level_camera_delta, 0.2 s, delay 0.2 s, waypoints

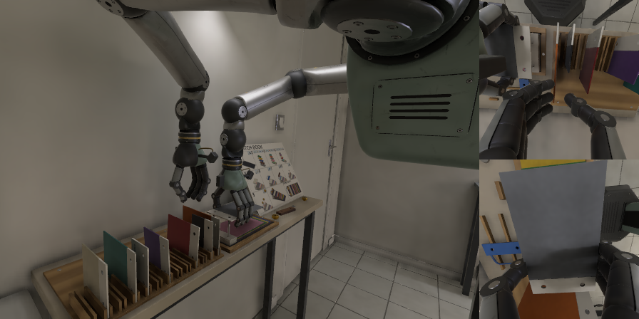R -19 273 700, -1 100 2, 77 2 -63, 82, tips 0 -51 144, 23 48 146, 0 49 146, -23 49 146. L -133 199 645, 0 100 0, -63 0 -78, 16, tips 0 18 145, 23 -16 146, 0 -16 146, -23 -17 146. Base. Camera 1166, 1 14 99, 100 -5 0

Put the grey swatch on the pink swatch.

R500508500500500500485t500525498i500487500m500486500r500485500 L501500501500500500499t500499500i500500500m500500500r500500500 B500500500
